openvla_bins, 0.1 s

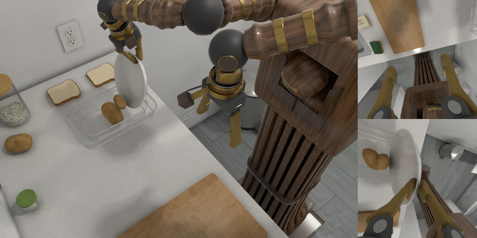R -140 -203 1054, 22 48 85, 78 -61 13, 3. L 89 12 717, 1 62 78, -58 -63 51, 100. Camera 929, -1 -62 -78

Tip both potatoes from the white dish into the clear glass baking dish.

120 131 123 135 136 120 1 128 128 128 128 128 128 255
